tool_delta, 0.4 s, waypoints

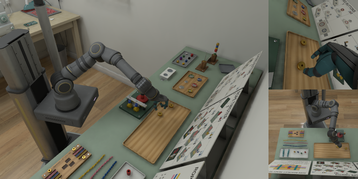R 145 762 746, 0 100 0, 98 0 22, 22, tips 13 15 105, 13 64 106, 6 36 62. Base. Camera 826, 0 65 76, 100 0 0

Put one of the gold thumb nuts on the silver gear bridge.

R501502544500500501501t500500500m500500500 B500500500
